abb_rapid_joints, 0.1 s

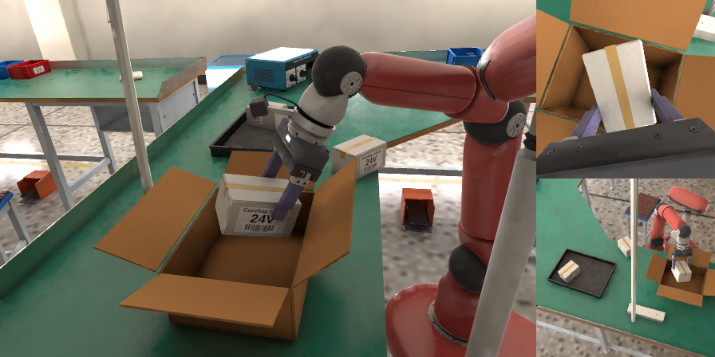R joints -73 1 6 73 -9 78 5, 187 459 142, 24 41 -88, 94 -31 11, 79. Torso joints 188. Camera -290 742 475, 76 -44 -47, -53 -84 -7
MoveAbsJ [-73.3,1.5,5.5,73.2,-9.4,78.0,5.2], vmax, fine, tool0;
g_MoveTo 78.8;
Set_torso [187.5];

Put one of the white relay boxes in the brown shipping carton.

MoveAbsJ [-72.3,3.8,5.6,70.7,-5.9,79.7,-5.0], vmax, fine, tool0;
g_MoveTo 61.7;
